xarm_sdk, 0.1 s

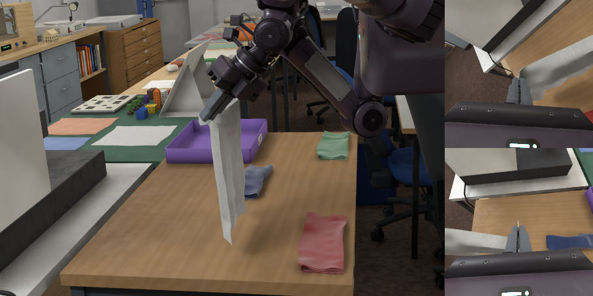R 434 -79 308, 67 -6 -74, -10 -100 -1, 3. L 453 110 308, 66 -7 -75, -59 -65 -47, 2. Base. Camera 275 1360 618, 12 -95 -29, -99 -10 -7
right.set_servo_cartesian([434.0, -79.1, 307.6, -179.5, -42.0, -6.0])
right.set_gripper_position(23)
left.set_servo_cartesian([452.9, 110.2, 307.6, -147.9, -28.3, -58.8])
left.set_gripper_position(16)
base.move(0.0, 0.0, 0.0)

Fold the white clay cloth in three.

right.set_servo_cartesian([427.2, -78.3, 303.1, -180.2, -42.0, -5.6])
right.set_gripper_position(42)
left.set_servo_cartesian([446.3, 111.2, 302.8, -147.8, -28.2, -58.8])
left.set_gripper_position(0)
base.move(0.0, -0.2, 0.0)
